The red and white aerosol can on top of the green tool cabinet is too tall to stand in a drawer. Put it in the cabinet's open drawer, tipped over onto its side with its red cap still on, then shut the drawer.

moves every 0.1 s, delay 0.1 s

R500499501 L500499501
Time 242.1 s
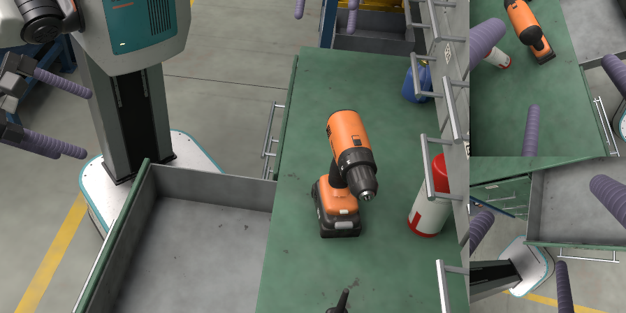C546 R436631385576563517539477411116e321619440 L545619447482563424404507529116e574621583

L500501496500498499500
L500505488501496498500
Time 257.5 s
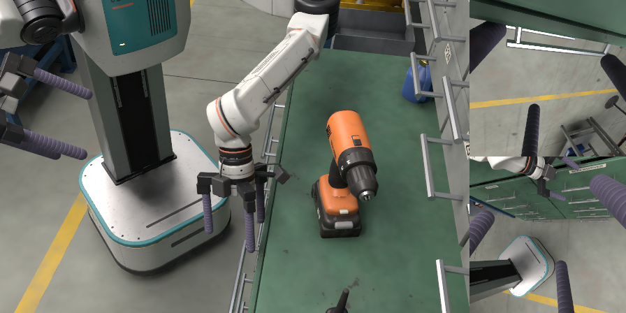C546 R436631385576563517539478411116e321619440 L500706389505591459527459413115e547643500

hold
L501498501
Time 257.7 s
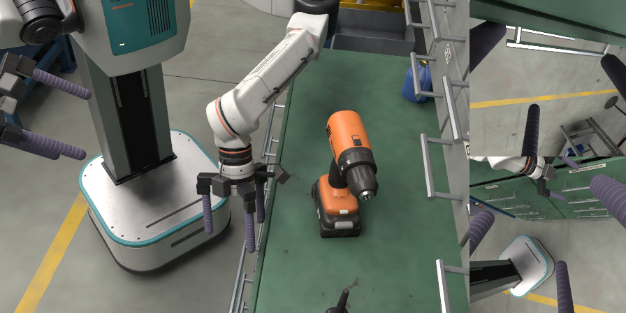C546 R436631385576563517539478411116e321619440 L500706389505591459527459413115e547643500

L494496503
L485494505
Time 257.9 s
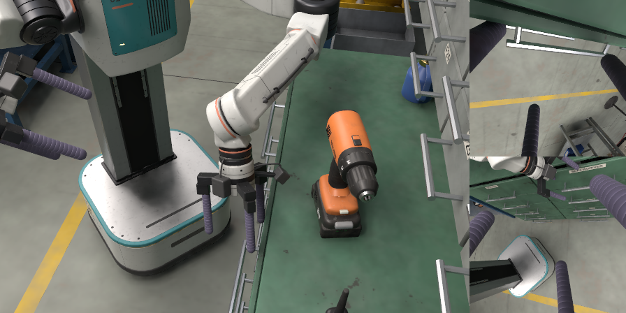C546 R436631385576563517539478411116e321619440 L500706389505591459527459413116e547642500

L476491506500500500500
L471490507
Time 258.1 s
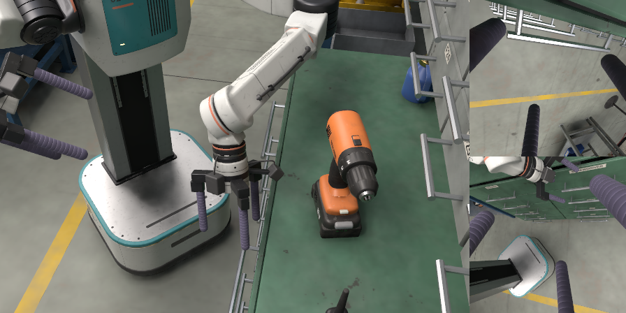C546 R436631385576563517539478411116e321619440 L493704390505591459528459413116e545641499

L466488507
L464487508
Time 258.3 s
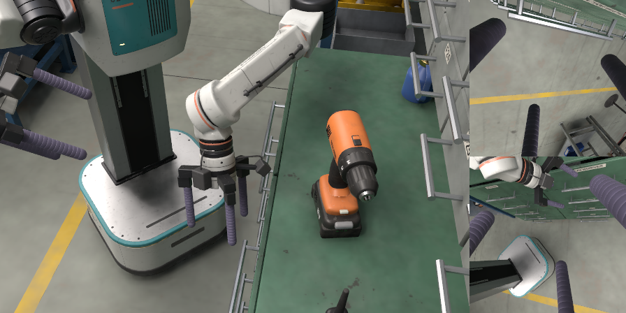C546 R436631385576563517539478411116e321619440 L485701392505591459527459413116e543639497

L467488507
L473491506
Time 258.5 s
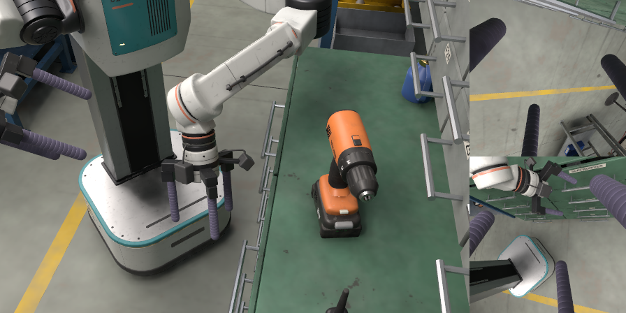C546 R436631385576563517539478411116e321619440 L480700393506591459527459413116e540638495

L480493505
L487494504
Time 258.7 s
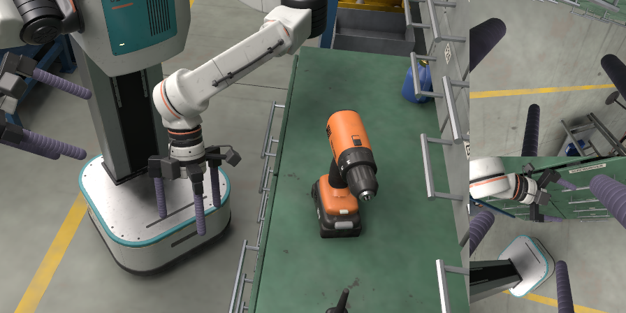C546 R436631385576563517539478411116e321619440 L474698394505591459527459413116e538636493

L493496503
hold
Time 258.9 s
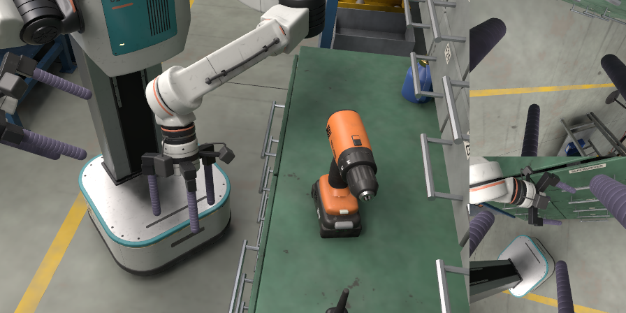C546 R436631385576563517539478411116e321619440 L473698395505591459527459413116e537636493

hold
hold
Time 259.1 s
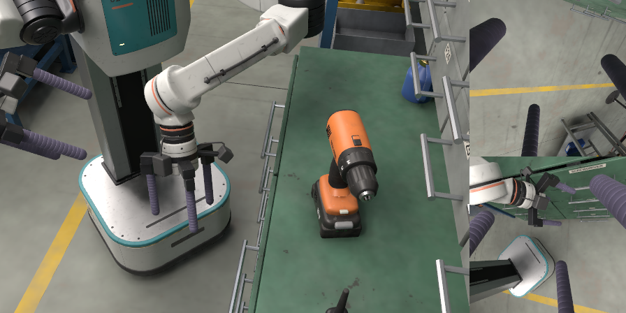C546 R436631385576563517539478411116e321619440 L473698395505591459527459413116e537636493

hold
hold
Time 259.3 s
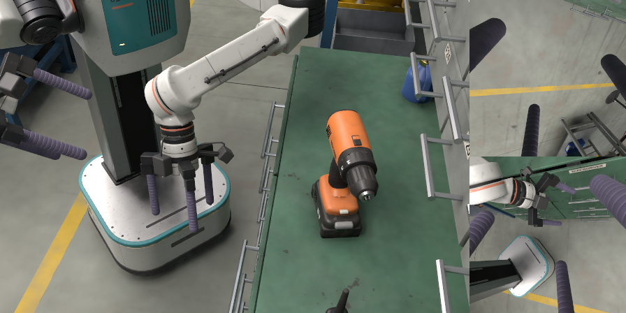C546 R436631385576563517539478411116e321619440 L473698395505591459527459413116e537636493

hold
hold
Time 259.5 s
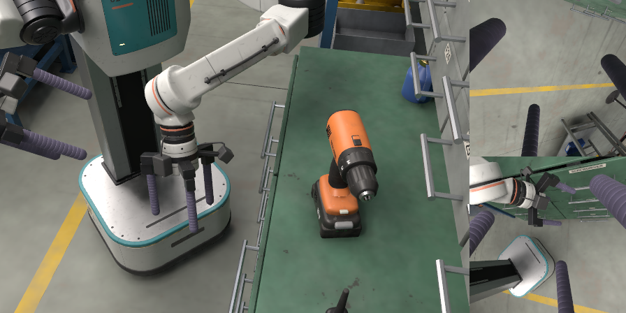C546 R436631385576563517539478411116e321619440 L473698395505591459527459413116e537636493

hold
hold
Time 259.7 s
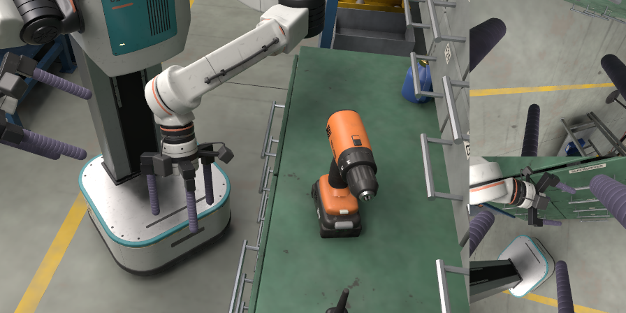C546 R436631385576563517539478411116e321619440 L473698395505591459527459413116e537636493

hold
hold
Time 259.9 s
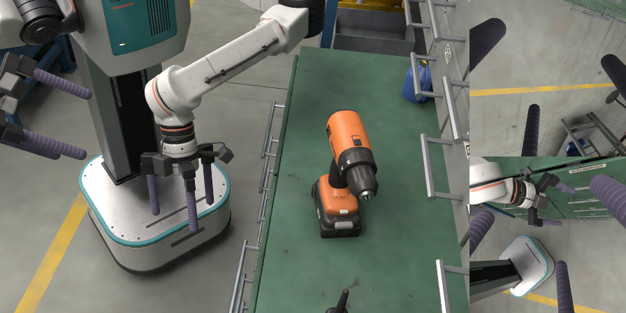C546 R436631385576563517539478411116e321619440 L473698395505591459527459413116e537636493

hold
hold
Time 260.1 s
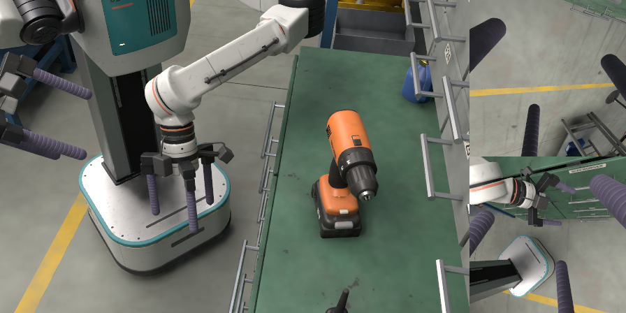C546 R436631385576563517539478411116e321619440 L473698395505591459527459413116e537636493

hold
hold
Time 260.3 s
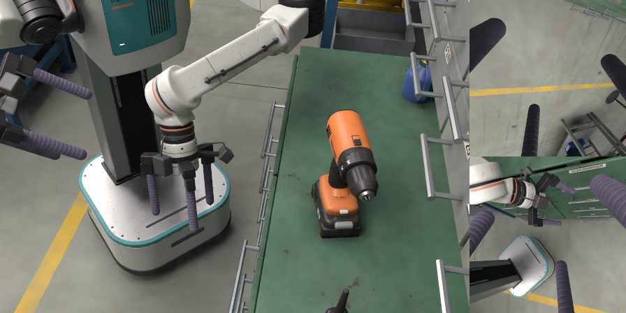C546 R436631385576563517539478411116e321619440 L473698395505591459527459413116e537636493

hold
hold
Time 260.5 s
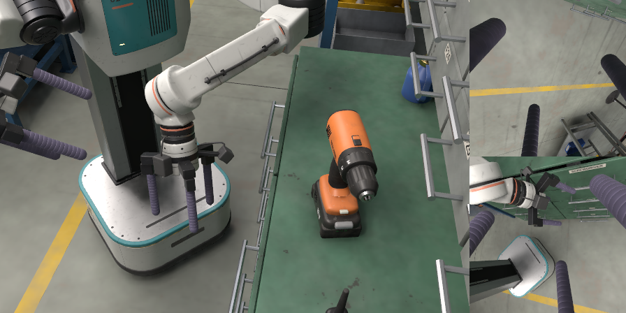C546 R436631385576563517539478411116e321619440 L473698395505591459527459413116e537636493

done
